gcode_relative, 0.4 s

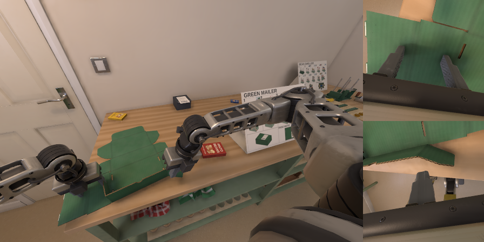R 341 -132 86, 14 31 -94, -1 -95 -31, 0. L 472 144 16, 14 0 -99, -1 -100 0, 65. Base. Head -29 35. Camera 113 -43 484, 72 -39 -58, -48 -88 0

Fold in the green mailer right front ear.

T1 G91 G1 X21.9 Y-34.0 Z-45.1 A0.0 B-0.4 C-0.2 S0.0
T2 G91 G1 X0.0 Y0.0 Z0.0 A0.0 B0.0 C0.0 S65.9
